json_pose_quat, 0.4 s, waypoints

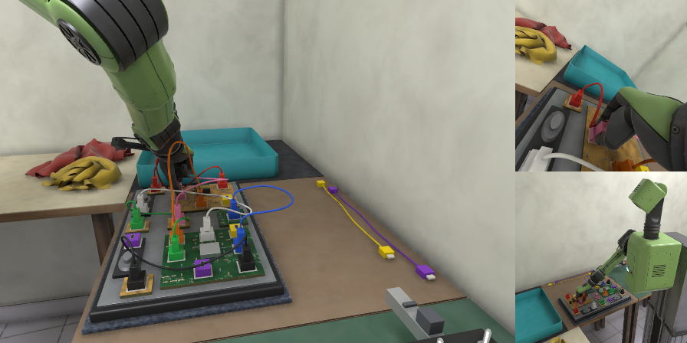R 318 -356 64, 17 3 -98, 98 8 18, 6, tips 9 31 124, 16 62 125, 7 43 69, -10 41 60. Base. Camera -404 -667 359, 94 15 -32, 15 -99 -1
{"arm": {"position": [0.318, -0.356, 0.064], "rotation": [0.056, 0.673, 0.734, 0.069], "gripper": 0.006, "thumb": [0.009, 0.031, 0.124], "index": [0.016, 0.062, 0.125], "middle": [0.007, 0.043, 0.069], "ring": [-0.010, 0.041, 0.060]}, "base": [0.000, 0.000, 0.000]}

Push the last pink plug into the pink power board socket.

{"arm": {"position": [0.318, -0.357, 0.063], "rotation": [0.054, 0.674, 0.734, 0.069], "gripper": 0.018, "thumb": [0.018, 0.023, 0.124], "index": [0.015, 0.068, 0.125], "middle": [0.006, 0.044, 0.077], "ring": [-0.010, 0.040, 0.066]}}
